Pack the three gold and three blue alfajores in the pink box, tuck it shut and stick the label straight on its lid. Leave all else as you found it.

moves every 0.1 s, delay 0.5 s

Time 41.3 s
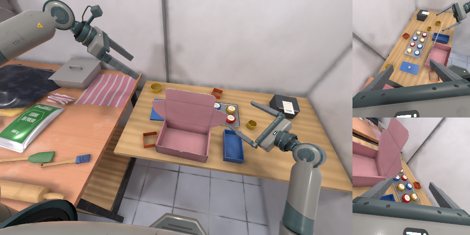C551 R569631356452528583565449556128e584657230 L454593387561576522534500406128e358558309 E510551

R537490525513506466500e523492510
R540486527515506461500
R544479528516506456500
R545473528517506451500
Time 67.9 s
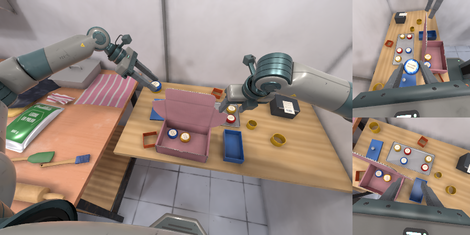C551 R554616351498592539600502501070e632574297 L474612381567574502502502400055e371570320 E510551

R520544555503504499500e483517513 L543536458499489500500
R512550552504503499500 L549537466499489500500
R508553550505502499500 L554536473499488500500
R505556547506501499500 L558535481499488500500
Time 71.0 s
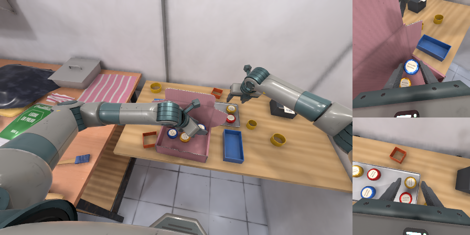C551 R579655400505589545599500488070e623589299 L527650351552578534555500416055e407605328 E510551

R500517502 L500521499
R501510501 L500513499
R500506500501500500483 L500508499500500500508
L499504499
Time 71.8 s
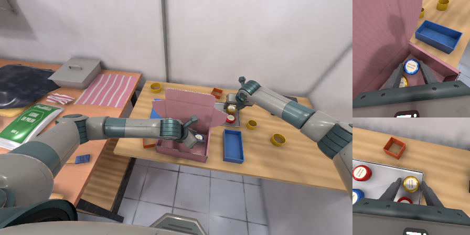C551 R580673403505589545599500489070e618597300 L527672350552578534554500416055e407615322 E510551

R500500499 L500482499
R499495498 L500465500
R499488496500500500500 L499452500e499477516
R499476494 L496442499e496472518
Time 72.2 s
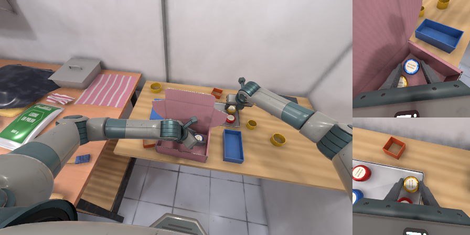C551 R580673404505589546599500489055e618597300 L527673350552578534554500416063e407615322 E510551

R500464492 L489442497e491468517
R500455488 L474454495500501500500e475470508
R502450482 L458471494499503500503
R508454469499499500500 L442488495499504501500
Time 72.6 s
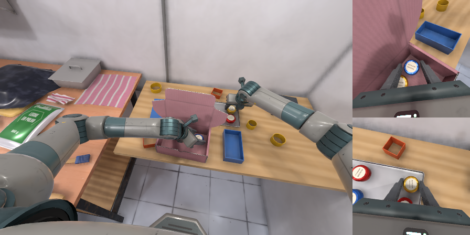C551 R580673403505589545599500489055e618597300 L527669350552578534554500416063e407614323 E510551

R513459457497497500500 L433497496499505501500
R514469442496496500500 L428502499499505501500e431471471
R511476432496495500500 L427505502499504501500e431468467
R501482426496495501500e536488463 L428506506499504502500e437464467
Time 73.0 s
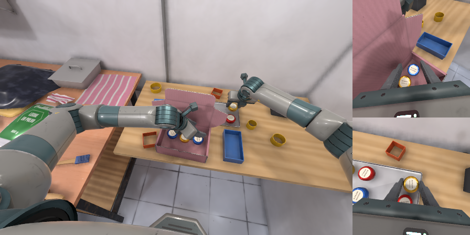C551 R580665401505589545599500489055e621593299 L524652350553578534554500416063e404605327 E510551

R492486425496495501500e529491467 L428506512498504502504
R481488426495495500500e521493475 L430506519498505502500
R471490429495495500500e513497483 L432506526499504502500
R460491434495495500500e504500495 L436506534499504502500
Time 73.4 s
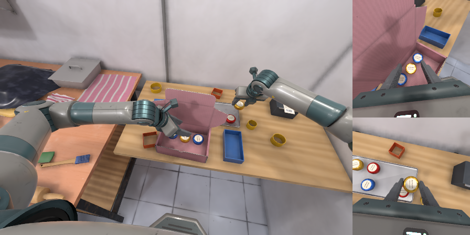C551 R583651390505590544600500491055e632587292 L505649348553579531551500414066e385597321 E510551

R452492439495495500500 L441506541499504502500
R444493446496495500500 L450506550499504502500
R438493453496494500500 L461505558499504503500
R433496461496494500500 L478505564499504503500
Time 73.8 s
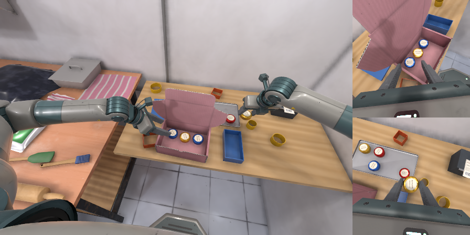C551 R582646368502591541600500496055e643584281 L482651352553580527546499411070e365586310 E510551

R429498469495494500500 L496504567500504503500
R426501477496494500500e447516548 L516503564500504503500
R425503484496494500500e441514549 L532502560500503503500
R425506490497494500500 L546500552500503504500
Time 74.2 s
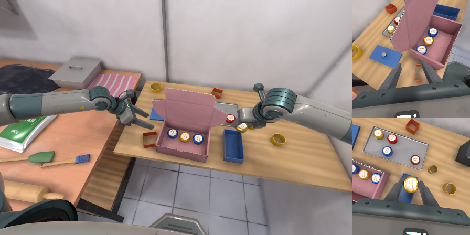C551 R569643348500593537600499501055e643585281 L463654364553582523542499409070e358577304 E510551

R425510496497494500500 L555499545500503504500
R426513502497494501500 L562498537500503504500
R428516506497494501500 L566497532500503504500
R437516508497494501500 L569497527500503504500
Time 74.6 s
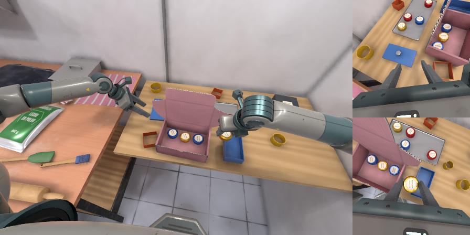C551 R548642337498594533600499507055e631590293 L459655384552583520538499407070e365578313 E510551

R450514509498495500500 L570497523500503505500
R469509506 L571496520500503504500
L570496517500502504500
L563496514500502504500
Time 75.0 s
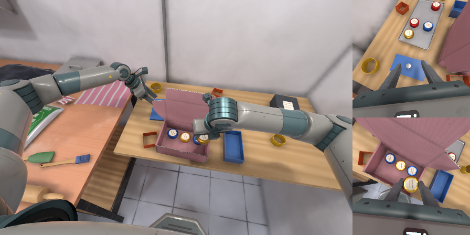C551 R524645335497595530599499514055e610595306 L474656400550585517534499406070e383581327 E510551

L551496510
R500499499 L533497506
hold
hold
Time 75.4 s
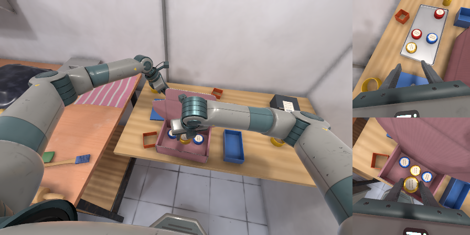C552 R507650338495596527598499519055e593598312 L495656409547587514531499405070e406582338 E510551

hold
hold
hold
hold
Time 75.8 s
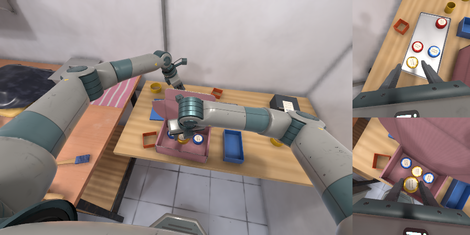C552 R505651338495596527598500520055e591599313 L512655413544589513529499404070e424581343 E510551

R501499499 L501499498
R502499499
hold
hold
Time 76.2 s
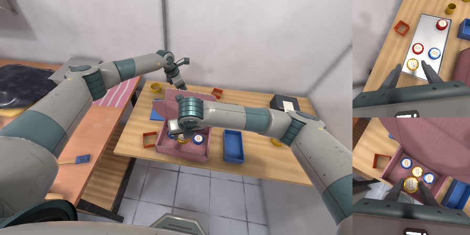C551 R505651338495596527598500520055e592599313 L514655414544589513529500404070e426581343 E510551

hold
hold
R500511498 L503508498
R500523498 L505518498
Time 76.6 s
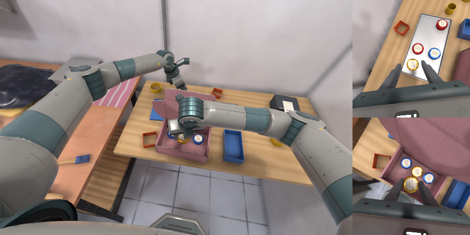C551 R505651338495596527598500520055e592599313 L514655414544589513529500404070e426581343 E510551

R500537498 L508530498
R500543499e502519488 L508536500
R500544499e502519488 L508537500
R500539499e501517489 L507533500
R500530498e501514491 L505525500
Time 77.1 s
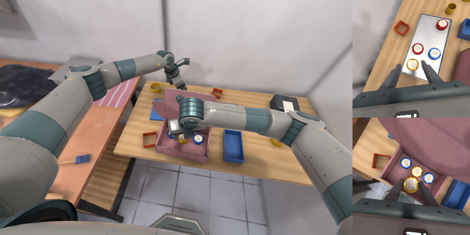C551 R505652338495596527598500520055e592599313 L514656414544589513529500404070e426581343 E510551

R500521498 L504517499
R500513499 L502510499
R500508499500500500508 L501506498500500501483
R500504499
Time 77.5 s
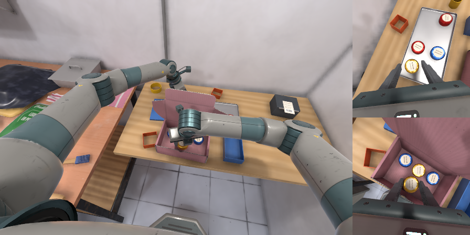C552 R505667338495596527598500520055e592606308 L517668414544589513529500404070e433588342 E510551

L500501499
R500501499
R500499499
R500492499 L500501499500500500497
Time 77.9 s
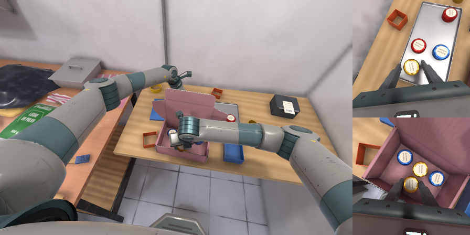C551 R505673338495596527598500520055e592609307 L518673414544589513529500404070e436590341 E510551

R500481499 L500500499
R500465500 L499494498
R501452499 L497487498
R504443498 L495475497
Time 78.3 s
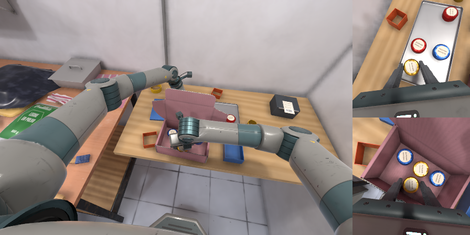C551 R505674338495596527598500520063e592610307 L518674414543589513529500404055e437591341 E510551

R510441496500499500500 L493464497
R525452491501494500500 L493453495e481474507
R542467487502489500503 L493444493
R558484486502484500500e569478475 L495437489499499501500
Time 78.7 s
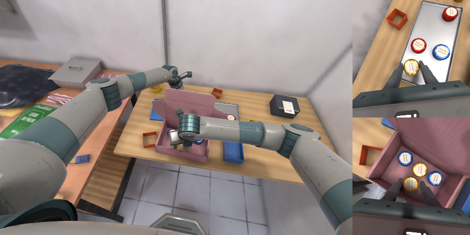C551 R505668338495596527598500520063e592608307 L518673414543589513529500404055e437591341 E510551

R568494488503482500500e579479463 L497432484498498502500
R573500493502481500500e582478454 L500430479497497503500
R574503498502481501500e580478446 L501429475497497503500
R573505507502480501500e573477443 L501429472497497503500
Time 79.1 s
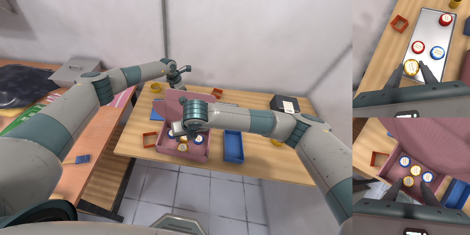C552 R510651337494596527597500523064e595599311 L516663413543589513529500404055e431586342 E510551

R571506516503480501504e563475445 L502430468497497503500
R567507527503480502500 L502432465497496504500
R563508536503480502500 L503434461497496504500
R556508546503480502500 L503437457498495504500
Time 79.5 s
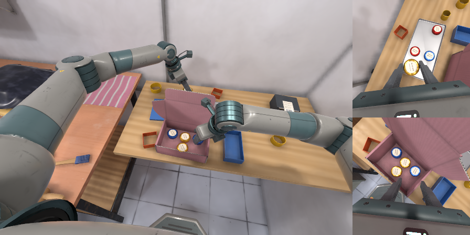C551 R530648334488595528591499541066e618593302 L515642409541590513531499405055e423573345 E510551

R548508554503480502500 L503440453498495503500
R536507561503480502500 L503444448498495503500
R523506566502480502500 L502448444497495503500
R503504568502480503500 L502455438497495503500
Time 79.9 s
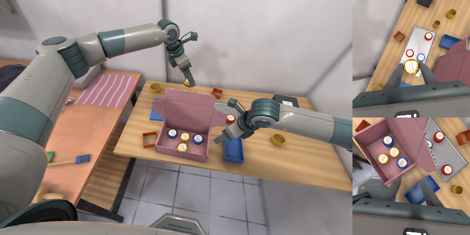C551 R552651340480594527580499560070e639585285 L515620400538592512535498406055e418560346 E510551

R483502567503479503500 L502463434498495503500e498468496
R462501559503479503500 L502477429498495502500
R446499550503479503500 L502491427498494502500
R435499539502479503500 L501511429498494502500
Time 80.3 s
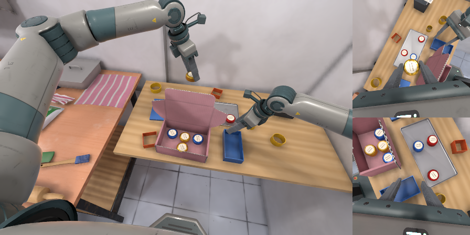C551 R567654360471593523563500578070e643581281 L517600383533594513541498409055e415545345 E510551

R430498531502479503500 L502528435498494502500
R435498522502482503500 L502546445498494502500
R446498515502485502500 L503558455499493502500
R464499508 L503565465499493502500
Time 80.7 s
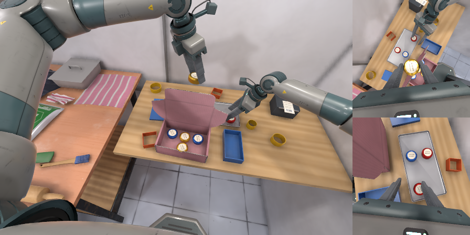C551 R562655378464591518546501589070e634582292 L518591365530594513546498411055e414538344 E510551

R481499503501495501500 L504569473499493502500e519539506
R493499499e492499505 L505571480499493502500
L505573485500493502500
L505573489500492501500
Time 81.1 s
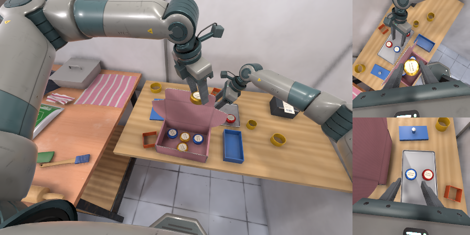C551 R542655388457590511526501597070e616585307 L519600346527595514552498415055e416538344 E510551

L505572491501492501500
L504564494501493500500
L504551495501494500500
L502533497
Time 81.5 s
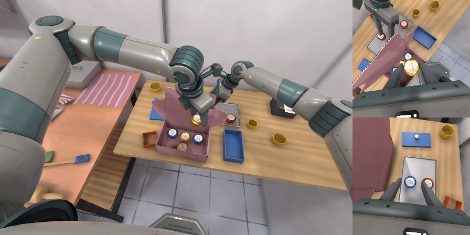C551 R535654389455589509519500598070e609585311 L521625337523596516560499420055e423552347 E510551

hold
hold
hold
hold
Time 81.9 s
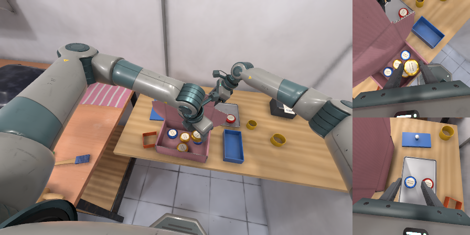C551 R535655389455589509519500598070e609585311 L522644336521596518565500424055e427565347 E510551

hold
hold
R499499499 L499499499
R498499499
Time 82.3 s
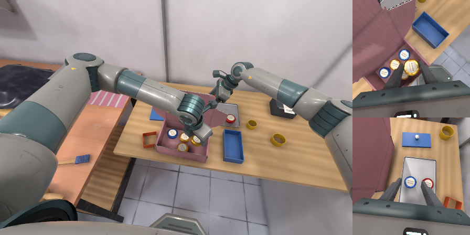C551 R535655389455589509519500598070e609585311 L523651335521596519567500426055e429572346 E510551

hold
L499499499
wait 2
R499508499 L500510499
R497518499 L501523500e502512498
R495530500 L501537500
R494536500 L501544500
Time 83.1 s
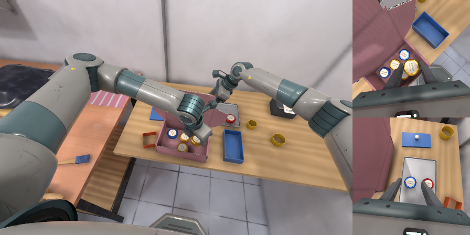C551 R535655389455589509520500598070e609585311 L522651335521596519567500426055e428572346 E510551

R494536501 L500544499
R494533500 L499539499
R494525500 L499530498
R497518499 L499521499
R498511499 L500513499
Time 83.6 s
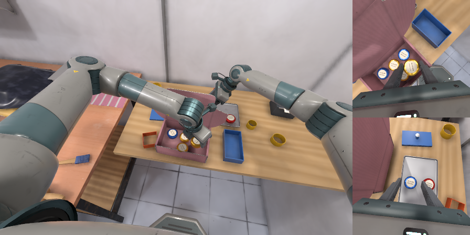C551 R534661390455589509519500598070e606589311 L523658336520596518567500426055e429577345 E510551

R498506499500500500483 L500508499500500500508
hold
R499501499 L499502499
L499501499
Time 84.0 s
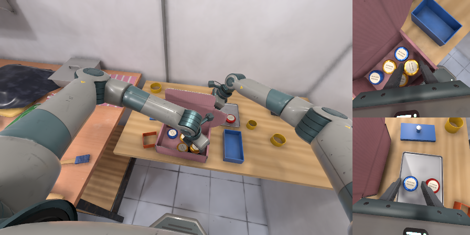C552 R532670390455589508519500598070e603593311 L523669336520596518567500426055e429584343 E510551

L499499500
R500501499500500499497 L499492499
R500500499 L500482499e500485505
R501495499 L500465499
